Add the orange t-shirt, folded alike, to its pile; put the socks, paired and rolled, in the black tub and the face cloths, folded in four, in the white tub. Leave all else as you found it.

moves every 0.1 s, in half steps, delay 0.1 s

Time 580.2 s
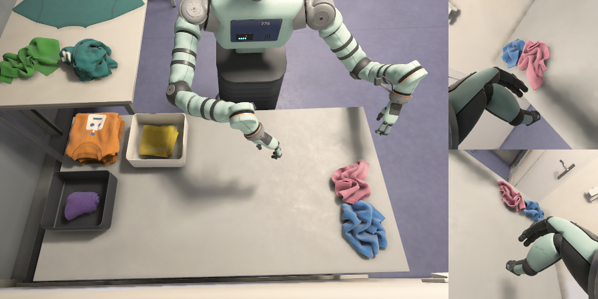C564 R533718352500600501589501454040t513513604i518565605m503566605e456699401 L638726379502599510520489597039t513486604i518435605m503435605e639728450

hold
hold
hold
hold
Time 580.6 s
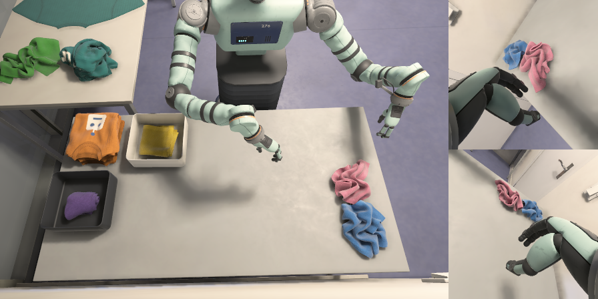C564 R533717352500600500589500454040t513513604i518565605m503566605e456699401 L638724380502600510520490598039t513486604i518435605m503435605e638728450

hold
hold
hold
hold
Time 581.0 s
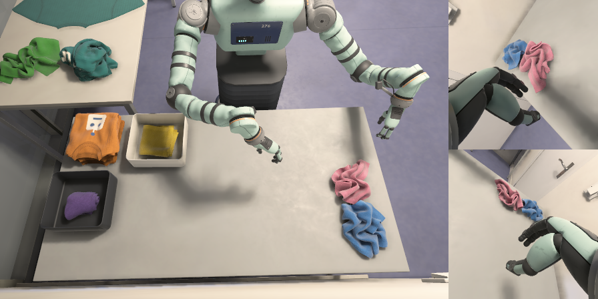C564 R533718351500600500589500454040t513513604i518565605m503566605e456699401 L638725379502599510520490598039t513486604i518435605m503435605e638728450

hold
hold
R497498502 L497496502
R495496503 L495496503 B500501500
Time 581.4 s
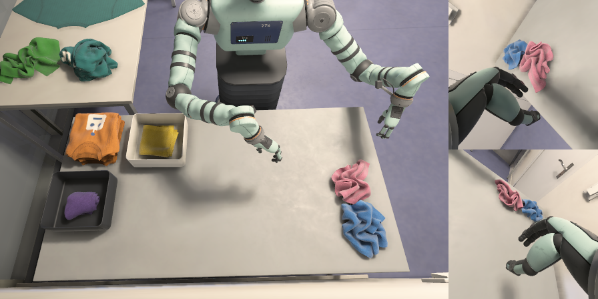C564 R533718351500600500589500454040t513513604i518565605m503566605e456699401 L638725379502599510520490598039t513486604i518435605m503435605e638728450

R493496504 L492496502 B501503500
R490496503 L490496503 B501504500
R490498503 L490498503 B501505500
R487496505 L486496503 B501506500
